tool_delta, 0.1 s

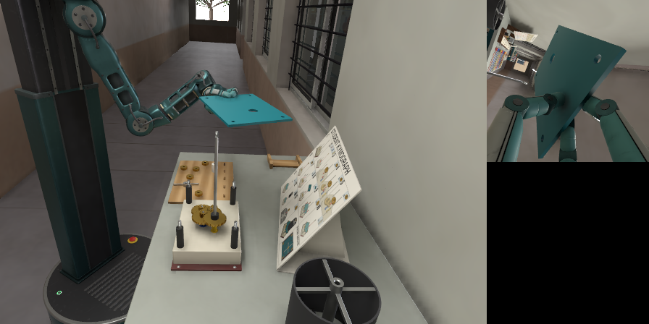R -27 225 882, 38 -32 -87, -14 -95 29, 0, tips 0 -13 149, 5 3 151, -5 3 151. Base. Camera 586, 3 44 90, 100 -6 0

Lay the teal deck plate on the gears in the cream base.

R467495530498482494539t500527482i465479463m536479463 B500500500
